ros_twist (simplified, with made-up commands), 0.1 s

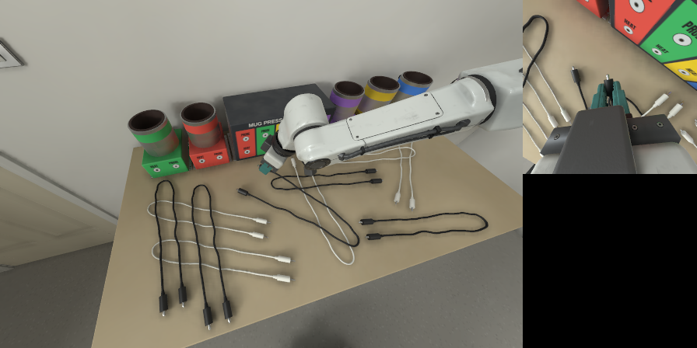R 829 80 73, 26 27 -93, 72 -69 0, 15. Base. Head -14 54. Camera 513 177 497, 56 -15 -81, -25 -97 0

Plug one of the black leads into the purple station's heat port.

twist: {linear: {x: 0.011, y: -0.259, z: 0.013}, angular: {x: -0.01, y: -0.02, z: -0.66}}
gripper: {position: 0.000}
cmd_vel: {linear: {x: 0.000, y: 0.000}, angular: {z: 0.00}}
head: {pan: 0.00, tilt: 0.00}
